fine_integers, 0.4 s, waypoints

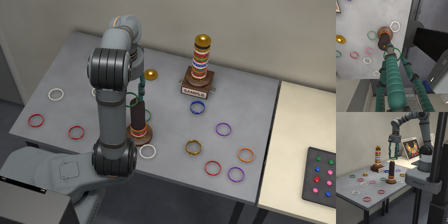R 417 -70 260, 0 1 -100, -68 -74 -1, 58. Base. Camera -396 -417 1388, 57 15 -81, 29 -96 3
41666,-7001,26006,-29194,11390,53,5834,0,0,0

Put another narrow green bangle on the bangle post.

44668,-8721,25093,-29263,11405,-4,5464,-1,-16,0
